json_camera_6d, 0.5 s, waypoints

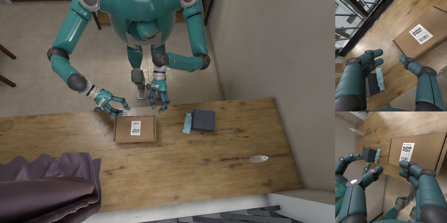R -215 -5 831, 67 49 56, -74 45 50, 35, tips 0 -27 146, 12 25 147, -12 25 147. L -49 -18 849, -6 93 35, -77 -27 58, 35, tips 0 27 145, 12 -26 146, -12 -25 146. Base. Camera 1354, 5 -33 -94
{"right": {"position": [-0.215, -0.005, 0.831], "rotation": [0.008, 0.749, -0.662, -0.744, 0.447, 0.497], "gripper": 0.035, "thumb": [0.000, -0.027, 0.146], "index": [0.012, 0.025, 0.147], "middle": [-0.012, 0.025, 0.147]}, "left": {"position": [-0.049, -0.018, 0.849], "rotation": [-0.638, 0.235, -0.734, -0.767, -0.274, 0.580], "gripper": 0.035, "thumb": [0.000, 0.027, 0.145], "index": [0.012, -0.026, 0.146], "middle": [-0.012, -0.025, 0.146]}, "base": [0.000, 0.000, 0.000]}

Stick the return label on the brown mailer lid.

{"done": true}
